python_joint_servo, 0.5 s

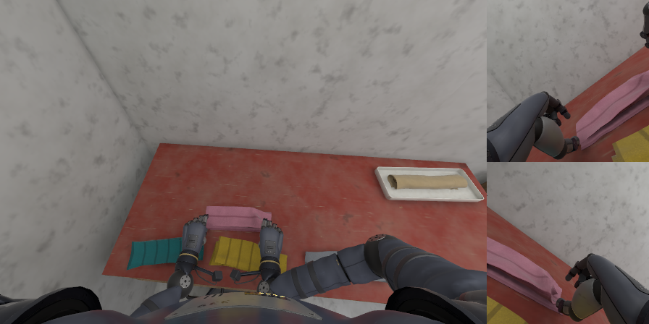R joints 27 21 -115 89 -48 -101 124, 349 -80 855, 62 -7 -78, 78 -8 62, 21, tips 15 22 124, 15 72 125, 7 44 74, -10 40 66, -22 40 59. L joints -25 20 -31 93 -110 -31 124, 366 143 852, 63 -7 -78, -77 9 -63, 22, tips 15 -21 124, 15 -72 126, 6 -44 74, -10 -40 66, -21 -39 60. Torso joints 893. Base. Head 0 54. Camera 122 0 1595, 58 0 -81, 0 -100 0
right.servo_j([0.478, 0.367, -2.012, 1.562, -0.837, -1.755, 2.171])
right.gripper.move(0.021)
right.move_thumb(0.015, 0.022, 0.124)
right.move_index(0.015, 0.072, 0.125)
right.move_middle(0.007, 0.044, 0.074)
right.move_ring(-0.010, 0.040, 0.066)
right.move_little(-0.022, 0.040, 0.059)
left.servo_j([-0.445, 0.353, -0.544, 1.625, -1.924, -0.536, 2.162])
left.gripper.move(0.022)
left.move_thumb(0.015, -0.021, 0.124)
left.move_index(0.015, -0.072, 0.126)
left.move_middle(0.006, -0.044, 0.074)
left.move_ring(-0.010, -0.040, 0.066)
left.move_little(-0.021, -0.039, 0.060)
torso.move(0.893)
base.move(0.000, 0.000, 0.000)
head.move(0.001, 0.948)

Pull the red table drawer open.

right.servo_j([0.554, 0.495, -1.979, 1.845, -0.716, -1.728, 2.043])
right.move_thumb(0.015, 0.021, 0.124)
right.move_middle(0.006, 0.044, 0.073)
right.move_little(-0.021, 0.040, 0.059)
left.servo_j([-0.567, 0.240, -0.348, 1.888, -1.211, -0.317, 1.326])
left.move_little(-0.021, -0.039, 0.059)
head.move(-0.001, 0.948)
